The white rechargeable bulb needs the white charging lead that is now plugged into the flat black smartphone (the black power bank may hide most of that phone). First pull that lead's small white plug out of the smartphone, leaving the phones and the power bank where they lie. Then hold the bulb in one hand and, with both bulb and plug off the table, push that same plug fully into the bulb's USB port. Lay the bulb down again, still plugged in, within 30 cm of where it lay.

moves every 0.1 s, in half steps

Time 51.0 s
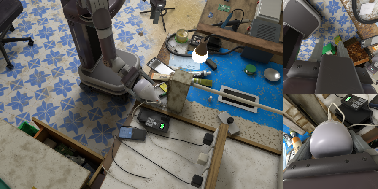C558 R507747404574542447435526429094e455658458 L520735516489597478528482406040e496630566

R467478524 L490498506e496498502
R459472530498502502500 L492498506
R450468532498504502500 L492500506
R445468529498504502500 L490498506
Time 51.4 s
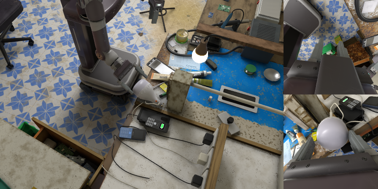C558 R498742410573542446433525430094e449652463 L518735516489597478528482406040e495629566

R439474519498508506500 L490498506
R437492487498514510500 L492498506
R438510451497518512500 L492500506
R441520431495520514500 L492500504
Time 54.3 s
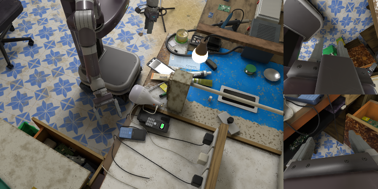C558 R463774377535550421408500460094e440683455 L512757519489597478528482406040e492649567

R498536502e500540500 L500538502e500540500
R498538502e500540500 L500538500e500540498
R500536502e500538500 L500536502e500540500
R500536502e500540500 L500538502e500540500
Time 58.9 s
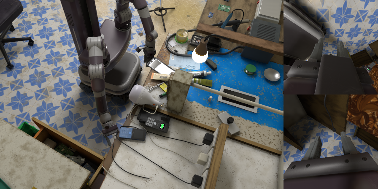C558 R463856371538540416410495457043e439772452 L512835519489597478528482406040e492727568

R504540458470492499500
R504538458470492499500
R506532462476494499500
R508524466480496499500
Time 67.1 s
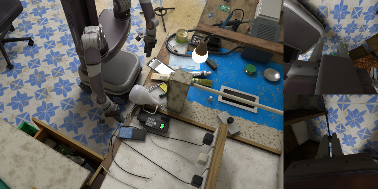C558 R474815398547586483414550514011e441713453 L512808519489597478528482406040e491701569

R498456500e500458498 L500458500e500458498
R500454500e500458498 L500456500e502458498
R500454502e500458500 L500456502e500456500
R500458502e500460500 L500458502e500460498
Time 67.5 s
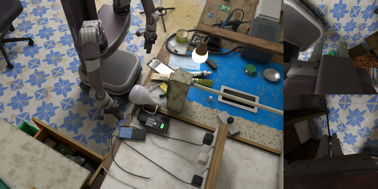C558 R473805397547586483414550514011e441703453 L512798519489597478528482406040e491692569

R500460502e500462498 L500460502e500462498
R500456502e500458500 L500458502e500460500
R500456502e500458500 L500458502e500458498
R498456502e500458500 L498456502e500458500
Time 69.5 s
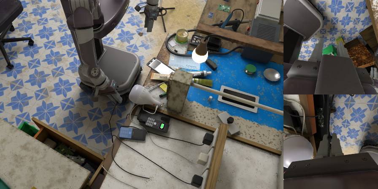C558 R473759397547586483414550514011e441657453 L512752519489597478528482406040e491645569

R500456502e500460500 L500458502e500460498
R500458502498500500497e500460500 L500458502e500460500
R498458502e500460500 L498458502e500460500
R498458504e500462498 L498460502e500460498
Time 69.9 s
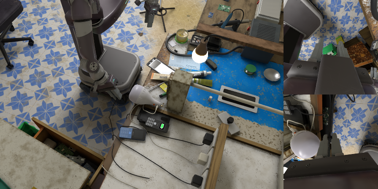C558 R473750397547586482414550513011e441647453 L512743519489597478528482406040e491636569

R500462502e500464496 L500464502e502462496
R500468502e500468492 L500468502e504466494
R500474502e500474494 L500476502e502472494
R500482502e500484498 L500482502e502482498
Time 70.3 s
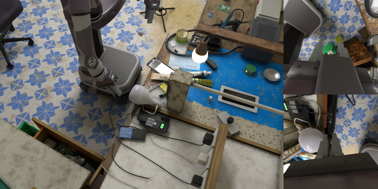C558 R474743397547586482414550513011e441640452 L512736519489597478528482406040e492629568

R500488502e500492500 L500488502e500490500
hold
hold
R500496506
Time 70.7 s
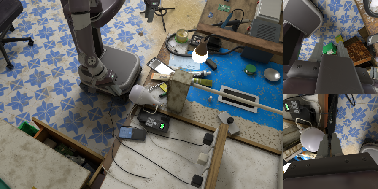C558 R474742397547586482414550513011e441639452 L512735519489597478528482406040e492627568

R509502526502502500500
R518510551506504502500
R527514567506504504500
R532520580508506504500
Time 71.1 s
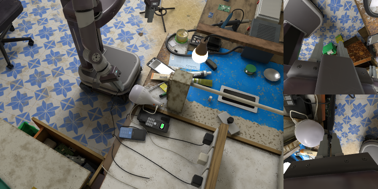C558 R478744407546588484414548517011e444637455 L512735519489597478528482406040e492627568

R534522584508506504500
R538520580508504504500
R547514566508504504500
R556510549508504504500
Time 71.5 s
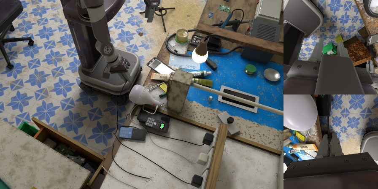C558 R487749423542590487413544524011e452636461 L512735519489597478528482406040e492627568

R561506531506504502500
R561502519504504502500
R556502505
R550504496502502500500
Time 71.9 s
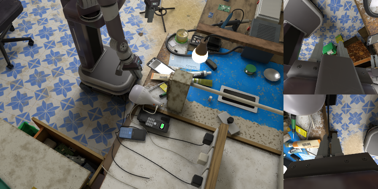C558 R501751427539591489413541528011e462637462 L512735519489597478528482406040e492627568

R541504488
R533506484
R529508483
R523510487
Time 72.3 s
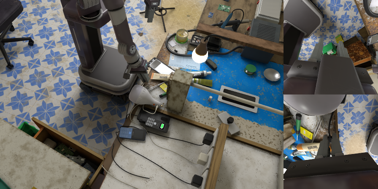C558 R509753424539591490413540529011e467641460 L512735519489597478528482406040e492627568

R514512493
R508512496
R504506500
L498498502
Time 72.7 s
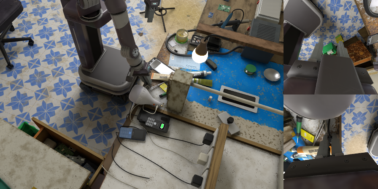C558 R511756422539591490413541529011e469643458 L512735519489597478528482406040e492627568

hold
hold
hold
R500496502500500500510
R502494502
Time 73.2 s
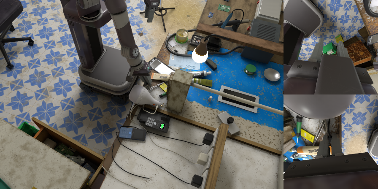C558 R511755422539591490413541528021e469643459 L512735519489597478528482406040e492627568

R498496504
hold
hold
hold
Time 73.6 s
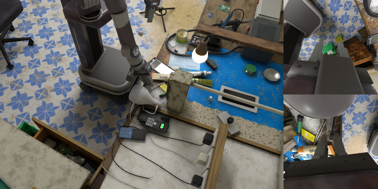C558 R511755422539591490413540529021e469643459 L512735519489597478528482406040e492627568

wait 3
R498498502
hold
hold
R494480506
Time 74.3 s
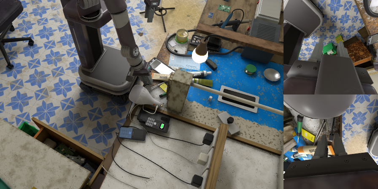C558 R511755422539591490413540529021e469643459 L512735519489597478528482406040e492627568

R488462509498498498500
R477448517496492494500
R467442526494488490500
R461438530493488488500
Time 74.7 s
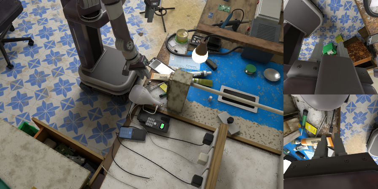C558 R506745426544589489414545523021e462635464 L512735519489597478528482406040e492627568

R461440530495488488500
R467450526496488490500
R475464519496490492500
R487480511
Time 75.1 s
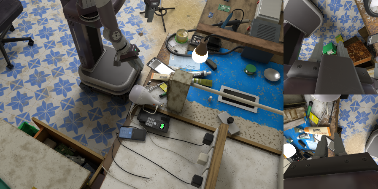C558 R499734431552585489416553514021e453627471 L512735519489597478528482406040e492627568

hold
hold
hold
hold
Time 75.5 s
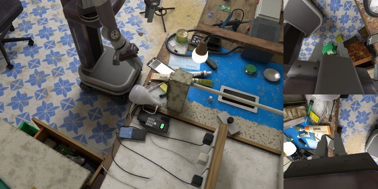C558 R499733431552585490416553514021e452626472 L512735519489597478528482406040e492627568

hold
hold
hold
hold
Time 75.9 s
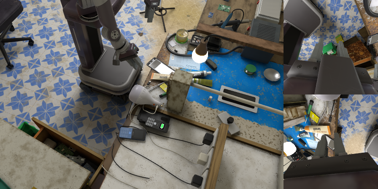C558 R499733431552585490416553514021e453626472 L512735519489597478528482406040e492627568

hold
hold
hold
hold
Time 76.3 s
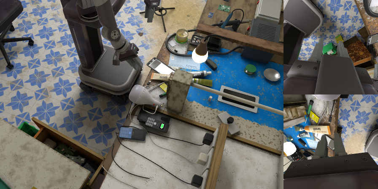C558 R499734431552585490416553514021e453626472 L512735519489597478528482406040e492627568

done
